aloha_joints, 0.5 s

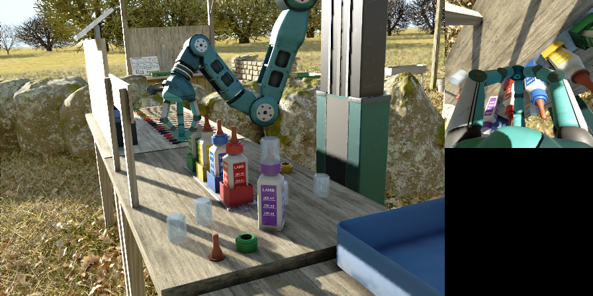R joints 14 12 132 20 -107 162, 429 -49 988, 0 0 -100, -96 -27 0, 21, tips 0 -20 150, 16 9 151, -16 9 151. Torso joints 719. Base. Camera 741 1091 1250, -34 -90 -26, -93 37 -5
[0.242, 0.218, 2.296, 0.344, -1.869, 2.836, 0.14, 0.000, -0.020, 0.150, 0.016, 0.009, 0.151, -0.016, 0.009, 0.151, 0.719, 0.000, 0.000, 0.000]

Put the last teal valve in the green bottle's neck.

[0.583, 0.231, 2.338, 0.337, -1.919, 2.854, 0.04, 0.000, -0.013, 0.148, 0.005, 0.003, 0.145, -0.007, 0.004, 0.146, 0.719, 0.000, 0.000, 0.000]
